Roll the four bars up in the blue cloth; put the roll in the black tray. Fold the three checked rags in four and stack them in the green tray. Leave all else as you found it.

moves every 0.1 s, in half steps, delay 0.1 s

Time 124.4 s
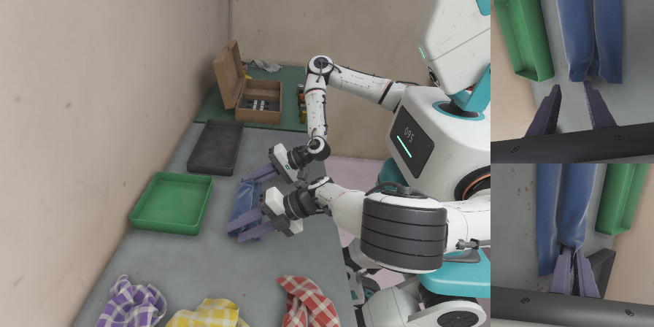C536 R503655430420559509441419507007e564577488 L495652371425566508565575492038e546567303

L506492505497500473500
L504492504497498470505
L504492504496500467500
L506492505496500465504
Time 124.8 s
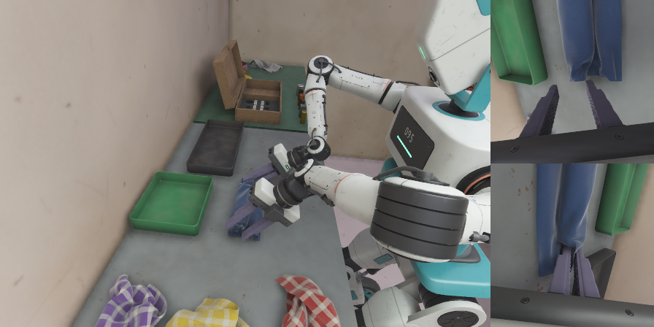C536 R503655430420559509441419507007e564577488 L496650372438578507578562492047e548561303

L508492505496500465500
L507492507496500465504
L507492507496500463500
L507494507496500463504
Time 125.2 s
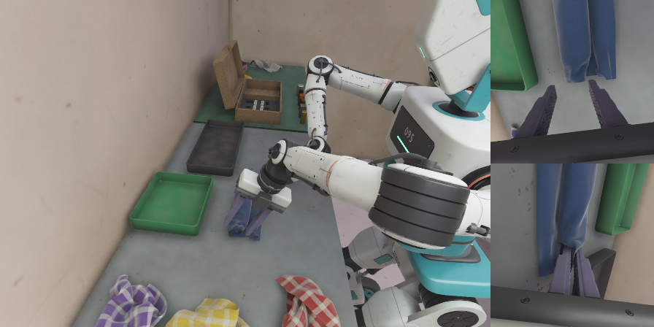C536 R503655430420559509441419507007e564577488 L497648373463593503592537490055e548558305

L508494505496500463500
L508494505496500465504
L506494505498500468500
L506494505497500470504
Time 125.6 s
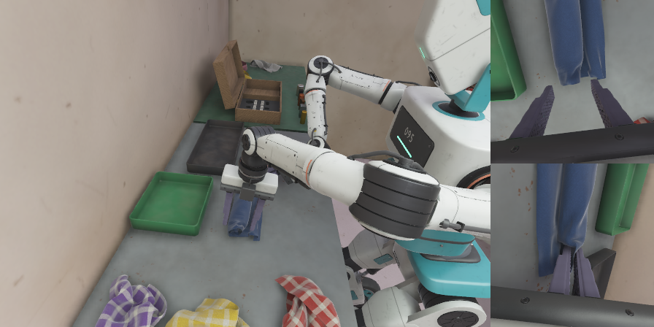C536 R503655430420559509441419507007e564577488 L498647374489599501599511489063e545562311

L506494505497500473500
L504496504497500475504
L502496504498500480500
L502498502498500484504
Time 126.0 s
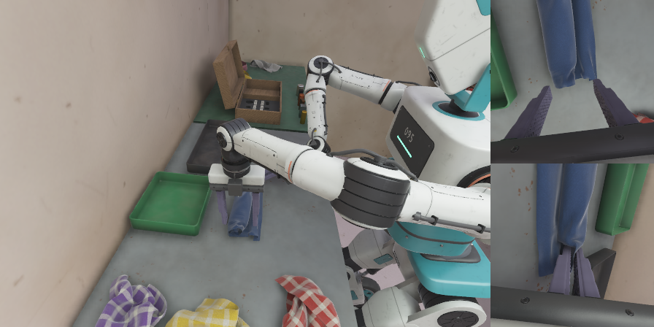C536 R503655430420559509441419507007e564577488 L499645375510600499599490489071e542566319

L504498500497500490500
L502498500499500494500
hold
hold
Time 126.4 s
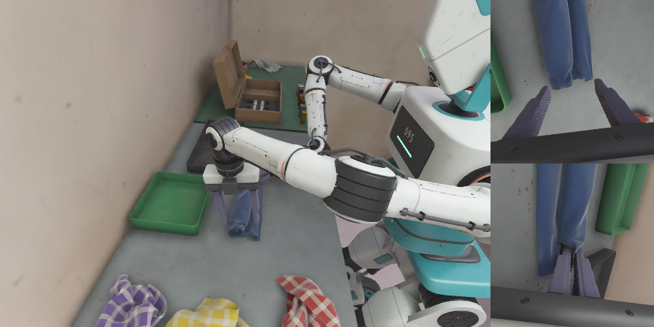C536 R503655430420559509441419507007e564577488 L499645376517598498598483489075e541569324

hold
hold
L500500500
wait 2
R498500500500500500503
R498500500500500500511
R496496500
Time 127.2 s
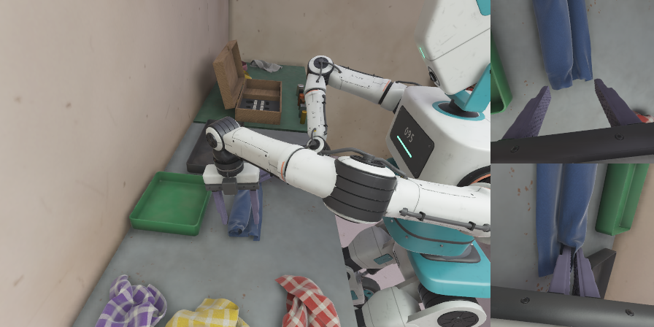C536 R503656430420559509441419507007e564577488 L500645376517599498598483489075e541569324

R494494501502500500519
R494492501
R496494500
R499496506
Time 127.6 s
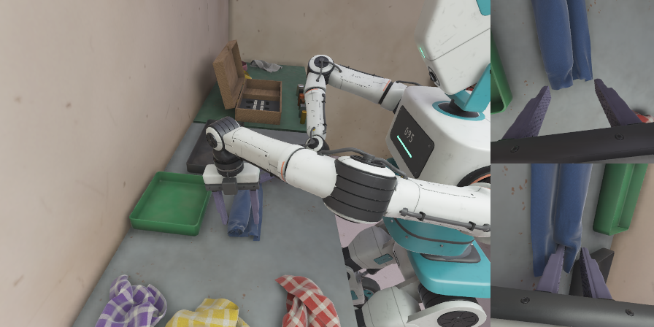C536 R501654430420559509441419506026e564576488 L500645376517599498598483489075e541569324

R500496516
R503498527
R504498533
R504496533
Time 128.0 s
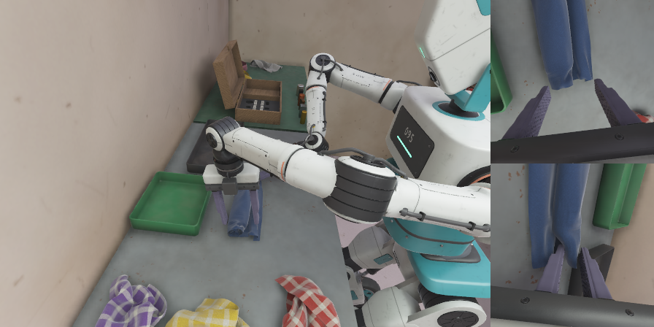C536 R502654434420559509441419506026e566575491 L500645376517599498598483489075e541569324

R503496527500500500504
R502496516
R501496506498500496508
R500496500499500492500
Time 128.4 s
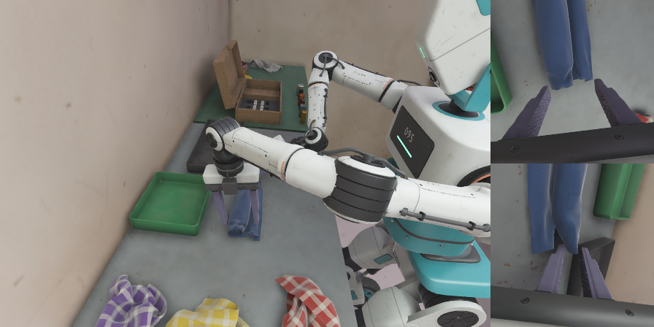C536 R502653439420559509441419506026e570575496 L500645376517599498598483489075e541569324

R500496498499500488505
R502494496498500484500
R502492496496500477504
R502492496497500473500
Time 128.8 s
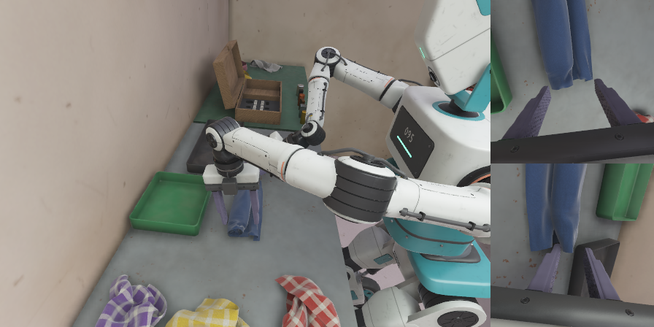C536 R503652439427567508433426507042e571571497 L500645376517599498598483489075e541569324

R503492494497500472504
R503492492497500470500
R505492494496500467504
R505492494496500465500
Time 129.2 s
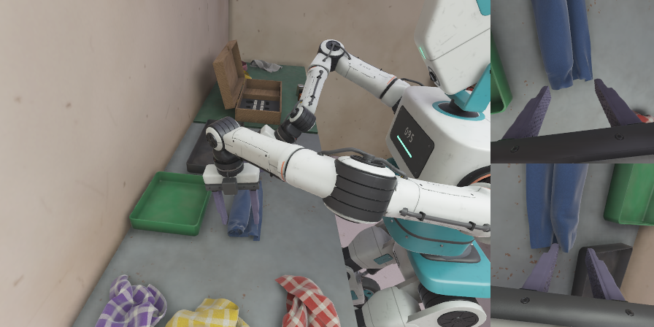C536 R503650438443582507418443509050e572565495 L500645376517599498598483489075e541569324

R505494492496500463504
R505492492496500463500
R505494494496500463504
R505494492496500463500
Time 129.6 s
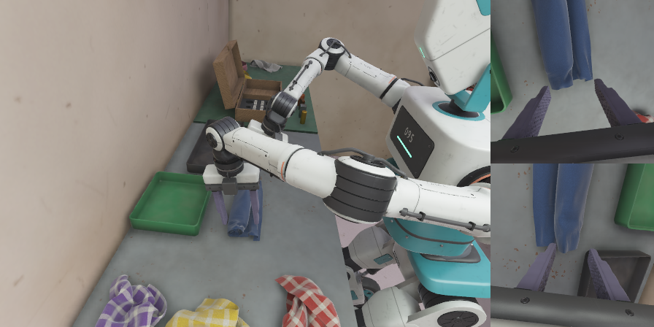C536 R504648436467594504406467510058e570563492 L500645376517599498598483489075e541569324

R505494492496500465504
R505494492496500467500
R505494494497500470504
R505494494497500472500
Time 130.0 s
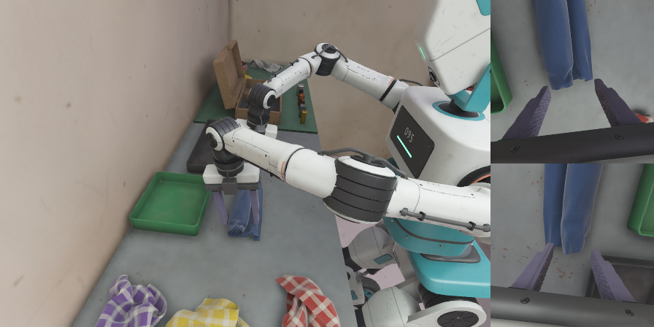C536 R505647435493600501401493511066e565566485 L500645376517599498598483489075e541569324

R503496494497500473504e478510459
R502496496498500478500
R502496496500500484505
R502498498499500488500
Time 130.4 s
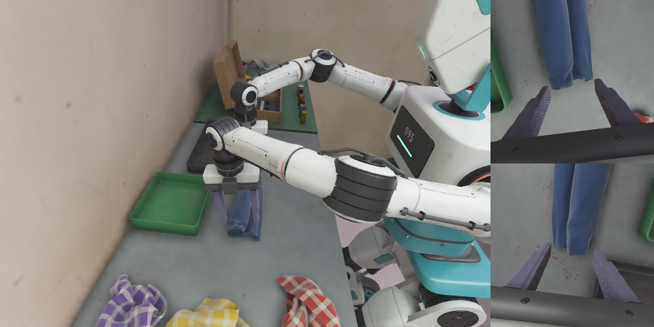C536 R506645434512599499401512511075e560569477 L499645376517599498598483489075e541569324

R500500500499500492500
R500500498498500496500
hold
hold
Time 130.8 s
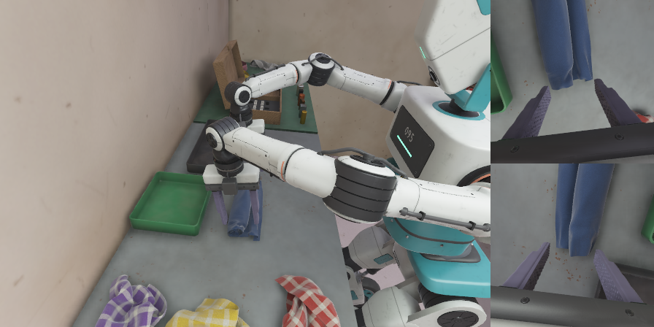C536 R506645433517598498402517510075e558571473 L500645376517599498598483489075e541569324

hold
L502500500
R504500500 L506500499 B502500500
R510500499 L510500499 B505500500
R514500500 L514500500 B508500500
R518500498 L518500498 B510500500
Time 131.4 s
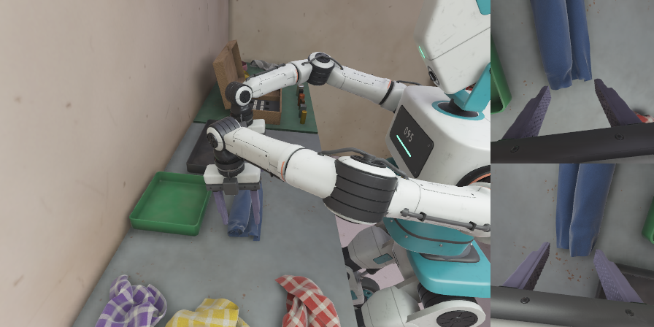C536 R506645433517599498402517511075e558570474 L500645376517599498598483489075e540568323

R523498496 L523500496 B512500500
R527500497 L525500497 B513500500
R528500497 L527500497e506486485 B514500500
R531500495 L531500495 B515500500
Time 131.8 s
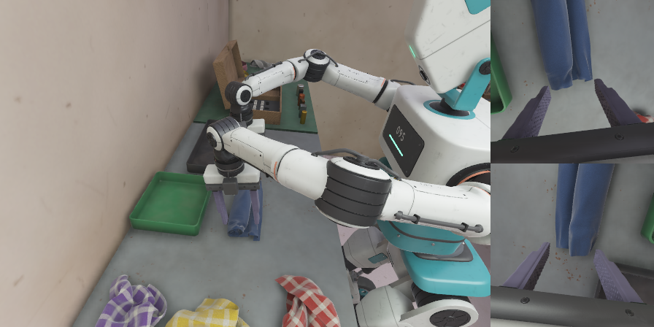C536 R506645433517599498402517511075e555569479 L500645376517599498598483489075e536567320

R531500495 L531500495 B515500500
R528500497 L529500495 B515500500
R528500497e511488513 L528500497 B515500500
R528500497 L528500497 B514500500
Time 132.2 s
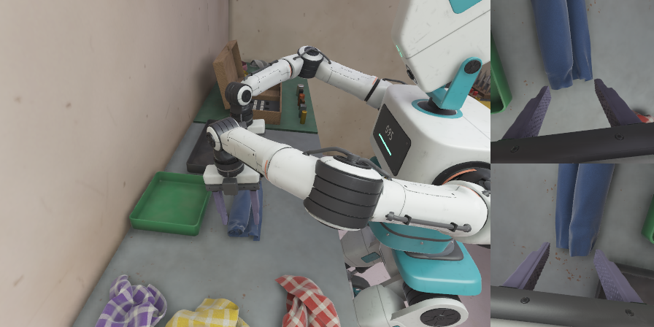C536 R506645433517599498402517511075e551568484 L500645375517599498598483489075e531564316

R527500497 L525500497 B512500500
R521498496 L522498498 B511500500
R516500498 L518500498 B509500500
R512500499 L512500497 B507500500
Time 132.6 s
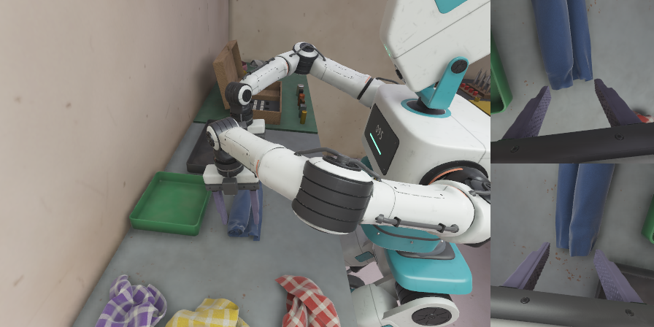C536 R506645433517599498402517510075e547566487 L500645376517599498598483489075e526563314

R508500499 L508500499 B504500500
R504500498
hold
hold
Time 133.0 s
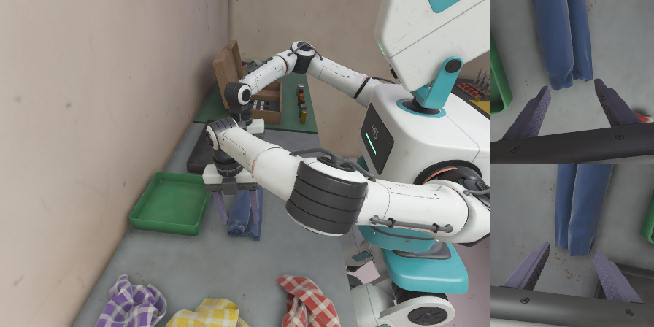C536 R506645433517599498402517511075e546566488 L499645376517599498598483489075e525563313

hold
R496504500500500498489 L496504502500500498489
R490508497500500496478 L492508503500500496479
R484512496499500494500 L485512506499500494500
